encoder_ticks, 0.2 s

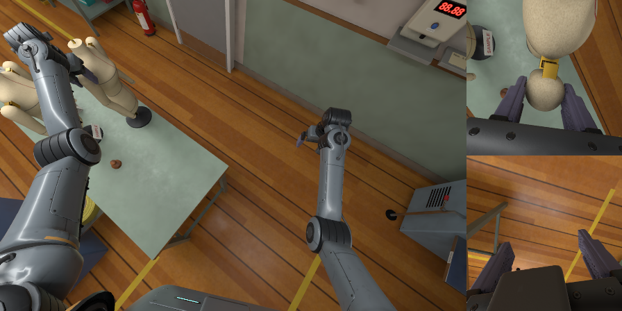R joints 30 1 1 71 0 -101 -1, 595 -259 269, 0 0 -100, 0 -100 0, 94. L joints 58 29 22 41 18 -89 151, 621 671 433, 24 9 -97, 43 -90 2, 49. Torso joints 623. Base. Camera 215 11 980, 36 7 -93, 19 -98 0
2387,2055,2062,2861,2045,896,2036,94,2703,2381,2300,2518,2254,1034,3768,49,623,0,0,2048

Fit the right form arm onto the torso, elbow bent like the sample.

2387,2055,2062,2862,2044,894,2036,94,2703,2377,2303,2507,2282,1048,3740,40,623,0,0,2048
